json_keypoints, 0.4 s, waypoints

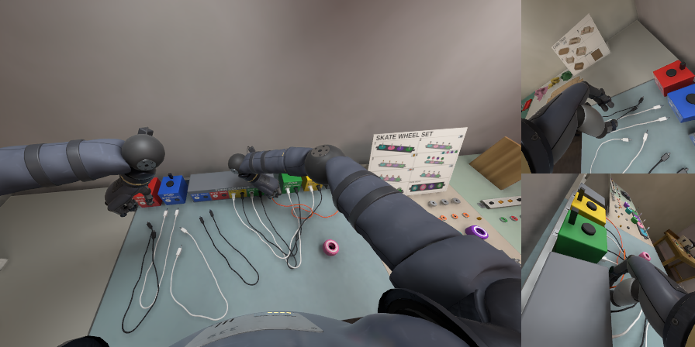R 537 -104 47, 3 -10 -99, -36 -93 8, 4, tips 9 39 124, 25 55 126, 6 62 127, -10 43 55, -22 42 51. L 417 299 246, 6 1 -100, 17 -99 0, 24, tips 15 -27 124, 23 -66 125, 6 -67 125, -10 -40 66, -21 -39 60. Base. Head -7 50. Camera 122 -11 680, 64 -8 -76, -12 -99 0
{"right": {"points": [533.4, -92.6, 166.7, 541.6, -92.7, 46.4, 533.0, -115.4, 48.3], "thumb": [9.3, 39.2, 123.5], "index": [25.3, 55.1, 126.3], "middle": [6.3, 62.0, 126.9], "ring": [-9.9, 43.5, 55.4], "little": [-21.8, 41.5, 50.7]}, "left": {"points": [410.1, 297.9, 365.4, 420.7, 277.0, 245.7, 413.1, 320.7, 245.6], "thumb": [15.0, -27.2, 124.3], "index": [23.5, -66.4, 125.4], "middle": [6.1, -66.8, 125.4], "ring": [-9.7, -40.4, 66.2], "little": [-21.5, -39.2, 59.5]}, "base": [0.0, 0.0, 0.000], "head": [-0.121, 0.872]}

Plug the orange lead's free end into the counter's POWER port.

{"right": {"points": [551.5, -88.3, 165.2, 561.2, -90.2, 45.2, 552.7, -108.3, 46.4], "thumb": [17.0, 55.7, 117.7], "index": [21.8, 43.1, 121.5], "middle": [5.8, 48.5, 121.7], "ring": [-10.0, 43.7, 55.2], "little": [-21.4, 41.5, 50.7]}, "left": {"points": [406.6, 297.4, 366.5, 417.6, 276.5, 246.8, 410.0, 320.4, 246.7], "thumb": [15.1, -27.0, 124.4], "index": [23.9, -66.5, 125.4], "middle": [6.3, -66.6, 125.4], "ring": [-10.2, -40.4, 66.2], "little": [-21.1, -38.5, 59.6]}}
